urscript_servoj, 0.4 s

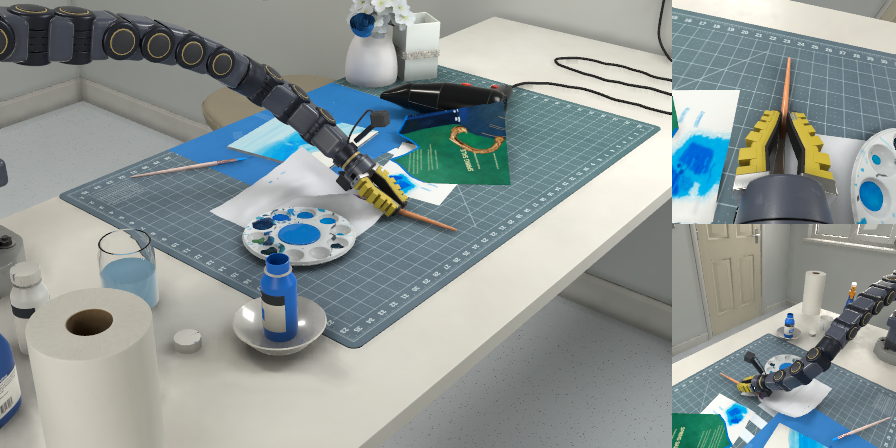R joints 21 33 -4 6 -72 19 -66, 550 -333 19, 11 -83 -54, -99 -13 0, 2. Camera -512 -1106 715, 67 56 -49, 65 -76 1
servoj([0.3625, 0.5834, -0.0740, 0.1098, -1.2572, 0.3360, -1.1505])
rq_move(249)

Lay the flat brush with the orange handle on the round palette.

servoj([0.3605, 0.5517, -0.0750, 0.1353, -1.2467, 0.3341, -1.1421])
rq_move(255)
